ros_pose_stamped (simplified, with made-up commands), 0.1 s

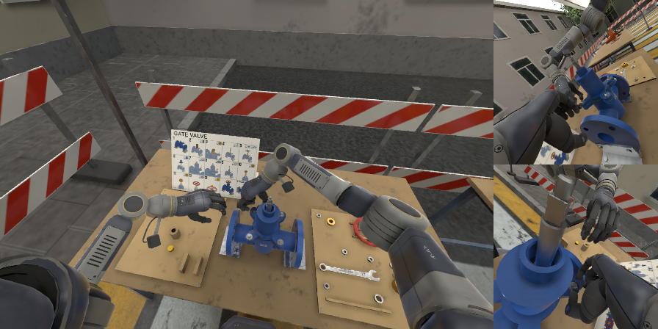R 479 53 897, -19 -6 -98, -30 95 0, 14, tips 17 26 106, 17 66 107, 7 43 68, -10 41 60, -22 40 55. L 411 168 943, 22 -40 -89, -44 78 -46, 40, tips 15 -19 124, 21 -74 125, 4 -74 125, -12 -75 122, -28 -77 109. Base. Camera 114 15 1490, 70 12 -70, 17 -99 0
right_pose: {position: {x: 0.4791, y: 0.0531, z: 0.8967}, orientation: {x: 0.153, y: -0.983, z: 0.013, w: 0.096}}
right_gripper: {position: 0.0138}
right_thumb: {thumb_x: 0.0172, thumb_y: 0.0259, thumb_z: 0.1062}
right_index: {index_x: 0.0174, index_y: 0.0659, index_z: 0.1072}
right_middle: {middle_x: 0.0067, middle_y: 0.0435, middle_z: 0.0682}
right_ring: {ring_x: -0.0096, ring_y: 0.0414, ring_z: 0.0604}
right_little: {little_x: -0.0219, little_y: 0.0397, little_z: 0.0553}
left_pose: {position: {x: 0.4108, y: 0.1676, z: 0.9428}, orientation: {x: -0.245, y: 0.941, z: -0.227, w: 0.059}}
left_gripper: {position: 0.0399}
left_thumb: {thumb_x: 0.0152, thumb_y: -0.0193, thumb_z: 0.1243}
left_index: {index_x: 0.0210, index_y: -0.0744, index_z: 0.1254}
left_middle: {middle_x: 0.0041, middle_y: -0.0741, middle_z: 0.1249}
left_ring: {ring_x: -0.0124, ring_y: -0.0749, ring_z: 0.1220}
left_little: {little_x: -0.0279, little_y: -0.0770, little_z: 0.1090}
base: {forward: 0.0000, left: 0.0000, turn_left: 0.000}

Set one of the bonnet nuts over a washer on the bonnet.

right_pose: {position: {x: 0.4794, y: 0.0528, z: 0.9090}, orientation: {x: 0.152, y: -0.984, z: 0.013, w: 0.096}}
right_gripper: {position: 0.0139}
right_thumb: {thumb_x: 0.0168, thumb_y: 0.0266, thumb_z: 0.1062}
right_index: {index_x: 0.0171, index_y: 0.0669, index_z: 0.1069}
right_middle: {middle_x: 0.0067, middle_y: 0.0435, middle_z: 0.0732}
right_ring: {ring_x: -0.0096, ring_y: 0.0414, ring_z: 0.0624}
right_little: {little_x: -0.0208, little_y: 0.0390, little_z: 0.0586}
left_pose: {position: {x: 0.4108, y: 0.1675, z: 0.9428}, orientation: {x: -0.245, y: 0.941, z: -0.226, w: 0.059}}
left_gripper: {position: 0.0400}
left_thumb: {thumb_x: 0.0154, thumb_y: -0.0196, thumb_z: 0.1238}
left_index: {index_x: 0.0210, index_y: -0.0743, index_z: 0.1252}
left_middle: {middle_x: 0.0041, middle_y: -0.0739, middle_z: 0.1247}
left_ring: {ring_x: -0.0124, ring_y: -0.0748, ring_z: 0.1220}
left_little: {little_x: -0.0279, little_y: -0.0768, little_z: 0.1090}
base: {forward: -0.0001, left: -0.0001, turn_left: 0.000}
